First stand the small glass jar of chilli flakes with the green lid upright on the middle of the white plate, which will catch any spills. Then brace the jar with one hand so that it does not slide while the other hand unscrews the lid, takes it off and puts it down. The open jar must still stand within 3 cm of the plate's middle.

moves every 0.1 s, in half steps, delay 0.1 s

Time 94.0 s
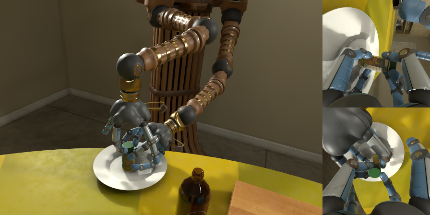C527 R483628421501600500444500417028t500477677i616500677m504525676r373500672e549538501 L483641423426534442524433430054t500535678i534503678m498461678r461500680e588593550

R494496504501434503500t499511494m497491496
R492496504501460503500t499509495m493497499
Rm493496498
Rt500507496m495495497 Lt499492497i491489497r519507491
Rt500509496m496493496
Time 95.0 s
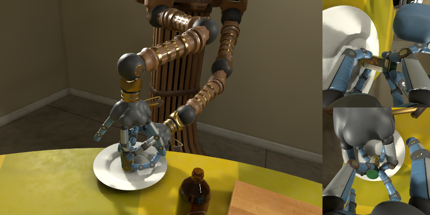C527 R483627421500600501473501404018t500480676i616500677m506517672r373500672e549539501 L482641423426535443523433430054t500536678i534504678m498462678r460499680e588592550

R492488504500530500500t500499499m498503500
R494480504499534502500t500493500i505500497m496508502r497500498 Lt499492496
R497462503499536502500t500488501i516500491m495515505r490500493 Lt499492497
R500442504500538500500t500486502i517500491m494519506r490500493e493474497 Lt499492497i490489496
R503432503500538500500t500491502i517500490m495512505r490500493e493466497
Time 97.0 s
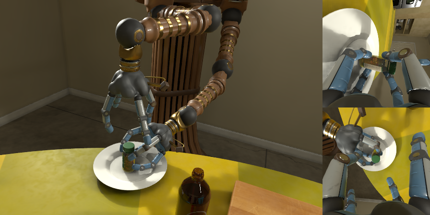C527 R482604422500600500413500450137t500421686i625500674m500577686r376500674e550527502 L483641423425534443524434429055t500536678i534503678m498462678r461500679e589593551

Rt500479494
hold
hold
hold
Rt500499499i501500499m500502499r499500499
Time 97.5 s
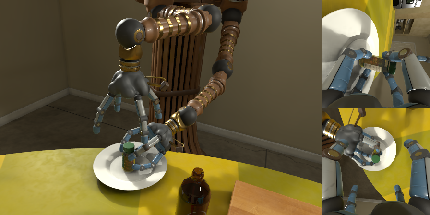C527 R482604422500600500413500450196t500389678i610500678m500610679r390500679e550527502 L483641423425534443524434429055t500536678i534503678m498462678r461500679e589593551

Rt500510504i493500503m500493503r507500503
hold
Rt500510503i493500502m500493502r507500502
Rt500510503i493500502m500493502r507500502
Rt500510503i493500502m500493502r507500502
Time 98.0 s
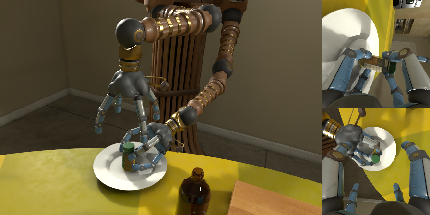C527 R482604422500600500413500450183t500400682i603500681m500603681r397500681e550527502 L483641423425534443524434429055t500536678i534503678m498462678r461500679e589593551

Rt500510503i493500502m500493502r507500502
Rt500511503i493500502m500493502r507500502
Rt500511502i493500502m500493502r507500502
Rt500511502i493500502m500493502r507500502
Rt500511501i493500501m500493501r507500501
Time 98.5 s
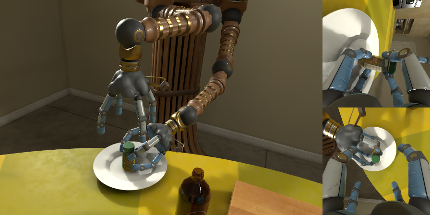C527 R482604422500600500413500450157t500417686i593500684m500593684r407500684e550527502 L483641423425534443524434429055t500536678i534503678m498462678r461500679e589593551

Rt500509501i493500501m500493501r507500501
Rt500489496i515500494m500516494r484500494 Lt499494497i492492496m507508496r513504495
R500502504500496500500t500482492i512500494m500513494r488500494 L504498508t500498499i497497499m503503499r504502499
R500508504500494500500t500489492i505500495m500506495r495500495 Lt500501500i501500500m500499500r499500500
R499514504500496500500t500504495i495500498m500496498r505500498 Lt500501500i502500500m500499500r499500500
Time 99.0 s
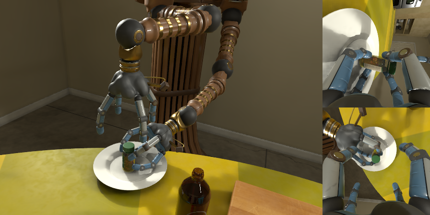C527 R482604422500600500414500449168t500411682i599500680m500599681r401500680e550527502 L483642423425534443524434429055t500536678i534504678m497462678r460500679e589593551

R501518503500498500500t500513498i490500499m500491499r509500499 Lt500502500i503499500m501498500r499500499
R501522503i489500499m500491499r510500499e489512494 L504498508m501498500r499500499
R500524504t500503500i489500500m500490500r510500500 L504500508m501498500
R500524504t500498500i488500500m500489500r511500500 L504502508t500501500i503499501m501498500
R501524503t500499500i487500500m500488500r512500500 L504502506
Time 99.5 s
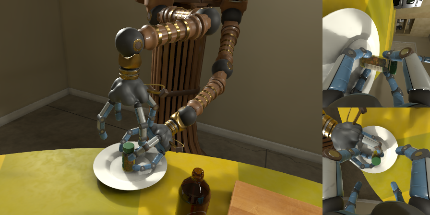C527 R482610422500600500415500447145t500422679i584500679m500586679r415500679e549529502 L483642423426534443524433429061t500539678i535504678m497459678r458500679e588593551

R501522503t500502500i488500500m500489500r511500500 L504502506i504498501
R501518503t500506500i488500500m500489500r512500500
R501510503t500507500i488500500m500488500r512500500 Lt500499500i505498501
Rt500507500i488500500m500488500r512500500 L507500509
Rt500508500i488500500m500488500r512500500 Li505497501m501499501
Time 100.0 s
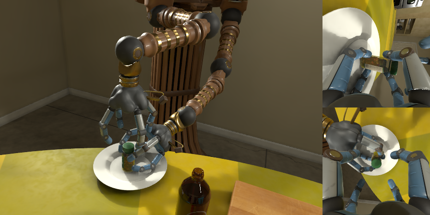C527 R482615422500600500415500447123t500427679i566500679m500569679r433500679e549533501 L483642422426535443523433429061t500539678i536504678m497459678r458500679e586591550

Rt500511500i488500500m500488500r512500500 Lr501500501
Rt500512500i488500500m500488500r512500500 Li505497501
Rt500512500i488500500m500487500r512500500 Li506497500r501500500
Rt500512500i488500500m500487500r512500500 Lm502499500
Rt500512500i488500500m500487500r512500500
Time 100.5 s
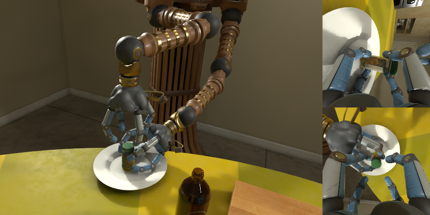C527 R482615422500600500415500447089t500443679i548500679m500551679r450500679e549533501 L482642422426535443523433429061t500539678i537504678m497459678r458500679e586591550

Rt500512500i488500500m500487500r513500500 Li506497501
Rt500512500i495500500m500494500r506500500 L510502508
Rt500512500i495500500m500494500r506500500 Lt500500499
Rt500502499i495500498m500494498r505500498
Rt500504498i489500497m500488497r511500497
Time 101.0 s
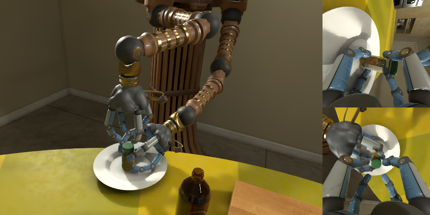C527 R482615422500600500415500447059t500460679i537500679m500538679r462500679e549533501 L482642422426535443523433429061t500539678i537504678m498459678r459500679e586591550

Rt500501500i499500500m500499500r501500500
R501502503t500505499i498500499m500498499r502500499 Lt500502501i499495501m502498501r505500500
R501510503500498500500t500501501i502500501m500501501r499500501 L510504508i498496501
R499518502500496500500t500503501i500500501r501500501 Lt500502501i502496501r501500500
R499524502t500503501e488514493 Lt500498499i498497499m503503499r504500498
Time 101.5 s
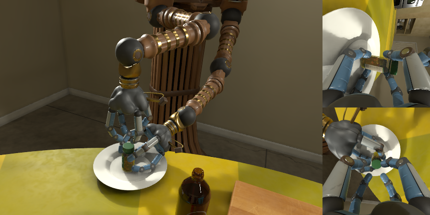C527 R482617422500600500415500447048t500464678i531500677m500532678r468500678e549534501 L483643422426535443523433429063t500541678i536503678m497459678r460500679e586591550

R501526503t500504501e489514494 L507504509t500495498i494497497m504507498r508501496
R502526501t500503499i496500499m500495499r505500499e493516497 Lt500492497i491497496m504511496r512501495
R502524501t500501500i500500501m500500501r500499500 Lt500494498
R501520503i501500500r499500500 Lm504508497
R501516503m500502501
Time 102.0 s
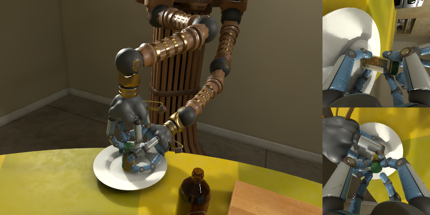C527 R482625422500600500416501446042t500468679i531500679m500530679r470500678e548537501 L483643422426535443523433429057t500538677i533504678m496462677r461499678e585591550

R503510503i501500500m500501500 Li493495497
R501506503
hold
Rr498500501 Li493494497r509503497
Lr509504497
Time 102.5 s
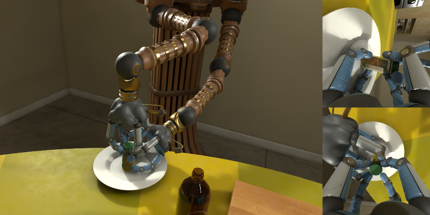C527 R482627422500600500416500446044t500468679i532500679m500531679r470500678e548539501 L483643422426535443523433429056t500538677i533504678m496462677r462498678e585591550

Rr497500502 Lm505507498
R503500503t500505500i496500500m500495500r503500501
Li494493497m506507498
Rt500505500i496500500m500495500r504500500 Lr509505497
Rt500500499i500499500m500494500r500499500
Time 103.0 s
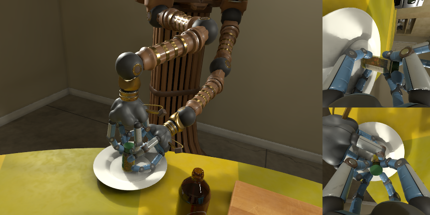C527 R482627422500600500416500446038t500471679i529501679m500528679r472500679e549539501 L483643422426535443523433429056t500538677i533504678m496462677r462498678e585591550

Rt500505497i494499497m500493497r506500497
Rt500513494i483499492m500483491r517500492
Rt500520490i474500486m500474485r526500486
Rt500521489i472500484m500473483r528500484
R501498503
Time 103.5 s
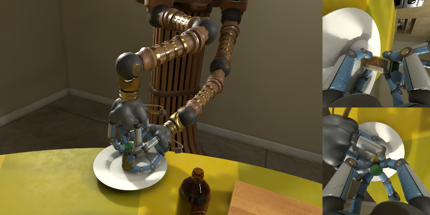C527 R482627422500600500416500446034t500472678i527500678m500526679r474500678e549539501 L483643422426535443523433429057t500538677i533504678m496462677r462499678e585591550

Rm500473484 Li494492496m507508497r509505496
R501498503r526499485
hold
hold
R501500503
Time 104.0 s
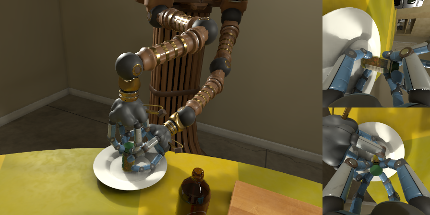C527 R482627422500600500416500446033t500473678i527500678m500525678r474500678e549539501 L482643422426535443523433429056t500538677i533504677m496462677r462499678e585591550

hold
hold
Rt500529482i462500474m501461473r538498473 Lt500487495i481492491m507520491r522506491
R501502503t500535477i455500466m501454464r546498465 Lt500475488i465492479m507536480r538505479
R501504503i454500465r546498464 Lt500468481i456492469m507546470r547505469
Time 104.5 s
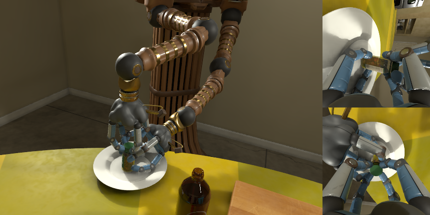C527 R482627422500600500416500446033t500473678i527500677m500525678r475500678e549539501 L482643422426535443523433429055t500537677i532504677m495463677r463499678e585591550

R501504503t500535477 Lt500469482
R501506503i455500466 Lm509544471
Li458490470m511542472r546507469
R500506500
Lm512542472
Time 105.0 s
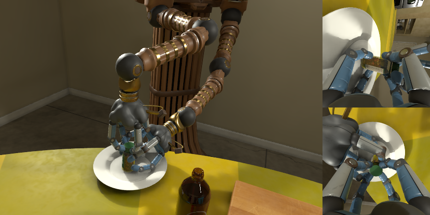C527 R482628422500600500416500446032t500473678i526500677m500524677r475500677e549539501 L482643422426535443523433429050t500535676i531505676m493465676r464497677e585591550

hold
hold
R501506503500492500500 Li458489470m513542472r546509469
R501508503500482500500
R502510501500474500500
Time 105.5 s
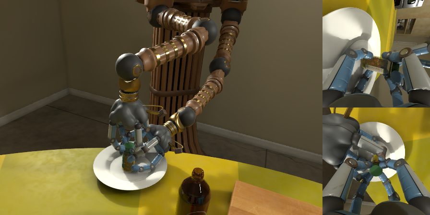C527 R482628422501600500418501443032t500473678i526500677m499524677r474499677e549540501 L482643422426535443523433429050t500535676i531505676m493465676r464497677e585591550

R500510500500466500500e489506496
R499510502500462500500t500535476i456497467m505455466r546501465e489502496 Li458488470m514542472r546510470
R501508503498462499500i457495468m508456467r546504465
R501508503497462501500
R499508502499464502500i458491469m513456467r547508465
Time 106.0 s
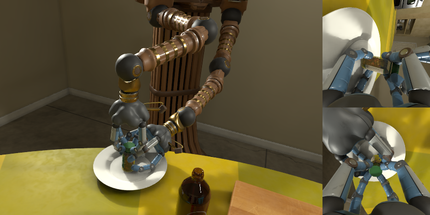C527 R482628422501600500440501420031t500473678i524506676m492524676r474494677e548539501 L482643422426535442524433429050t500534676i531505676m493465676r464497677e585591551

R499508502500476500500i459488469r547510464 Li459487471m515542471r546511468
Rt499535477i460485470m515456467r548512464
Rt499535476i460483469m516456466r548513463 L508498512i460485472m516542471
Rt499535476i460482469r548514463
R503506503500492500500t499535477i460481469m517456466r548515463 Lm517542471r547512467
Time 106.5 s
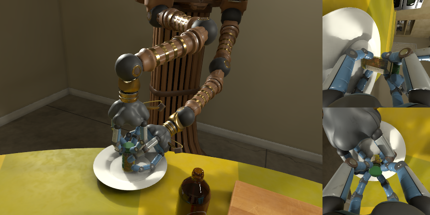C527 R482628422501600500449501414031t500474678i522508675m492524676r474492677e548539501 L482643422427535441524433430049t500534676i530506675m493465676r463497678e585591551

R503506503500480500500t499535477i460480469r548516463
R503508503499468502500t498535477m518456466r548517463
R503508503499464502500t498535476i460478468e493506495 Lt499472484i460483473r547513467
R503508503499466502500t498535476i460476468m519456466r548519462
R504508501501474503500t498535477i460475468m520456466 Lt499474484i462481474m518543470r549514465
